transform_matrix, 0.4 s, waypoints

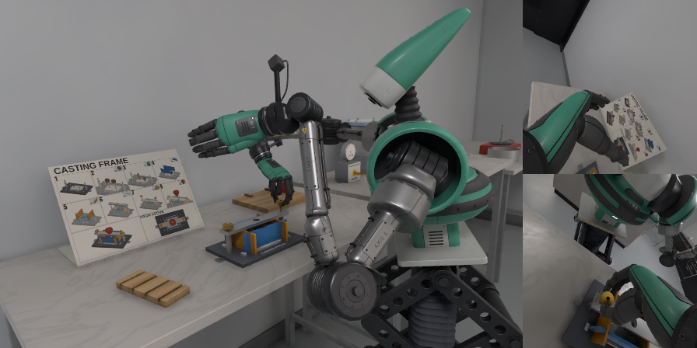R 410 -85 119, -1 -2 -100, -87 49 0, 22, tips 14 27 124, 24 63 125, 5 64 126, -10 43 56, -22 42 50. L 465 253 373, 68 -70 -23, -69 -71 14, 96, tips 15 12 123, 21 -106 124, 4 -106 125, -13 -107 122, -28 -104 102. Base. Camera 127 1030 455, 29 -93 -21, -96 -29 -4
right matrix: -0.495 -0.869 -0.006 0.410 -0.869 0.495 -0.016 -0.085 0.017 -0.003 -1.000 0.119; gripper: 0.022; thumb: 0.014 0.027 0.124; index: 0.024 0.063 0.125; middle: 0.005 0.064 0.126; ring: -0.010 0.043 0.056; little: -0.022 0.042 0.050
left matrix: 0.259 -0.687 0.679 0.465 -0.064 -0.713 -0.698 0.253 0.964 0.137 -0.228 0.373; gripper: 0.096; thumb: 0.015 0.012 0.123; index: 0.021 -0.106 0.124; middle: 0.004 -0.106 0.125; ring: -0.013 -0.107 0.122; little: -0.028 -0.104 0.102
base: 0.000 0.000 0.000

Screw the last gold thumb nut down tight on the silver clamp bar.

right matrix: -0.496 -0.868 -0.003 0.410 -0.868 0.496 -0.009 -0.086 0.009 -0.002 -1.000 0.118; gripper: 0.007; thumb: 0.014 0.036 0.122; index: 0.024 0.058 0.123; middle: 0.006 0.059 0.123; little: -0.021 0.042 0.050
left matrix: 0.258 -0.687 0.679 0.465 -0.064 -0.714 -0.698 0.253 0.964 0.136 -0.228 0.373
